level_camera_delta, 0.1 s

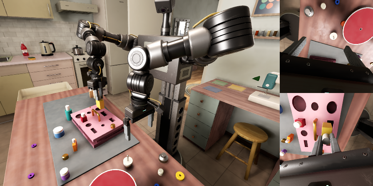R -242 380 730, -1 100 0, 49 0 87, 21. L 5 371 430, 0 100 0, -75 0 -66, 110. Base. Camera 1413, 1 43 90, 100 -2 0

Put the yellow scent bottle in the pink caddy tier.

R513534507500496499494 L500500500 B500500500
